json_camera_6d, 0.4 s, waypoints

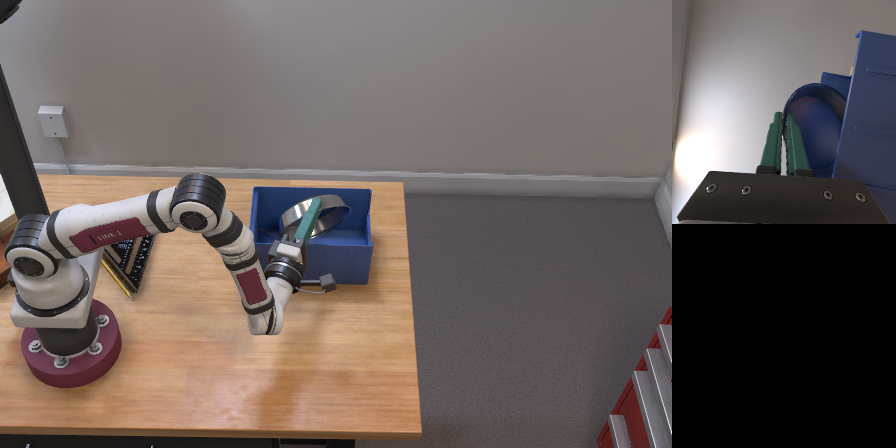R -37 -31 1542, 34 -77 54, 5 59 81, 5. Camera 1316, 3 -67 -74
{"arm": {"position": [-0.037, -0.031, 1.542], "rotation": [0.940, 0.246, -0.236, 0.049, 0.587, 0.808], "gripper": 0.005}}

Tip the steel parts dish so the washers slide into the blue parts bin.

{"arm": {"position": [-0.044, -0.041, 1.551], "rotation": [0.942, 0.138, -0.307, 0.129, 0.696, 0.707], "gripper": 0.000}}
